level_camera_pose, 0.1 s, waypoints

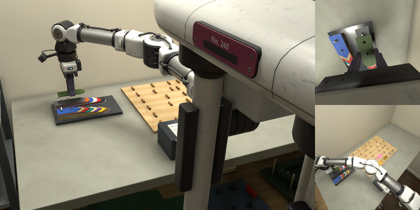R -317 545 1185, 1 100 0, -37 0 93, 39. Base. Camera 620, 0 45 89, 100 -1 0
R421636546501600500463500593039 B500500500

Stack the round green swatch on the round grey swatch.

R417637544501600499463501593030
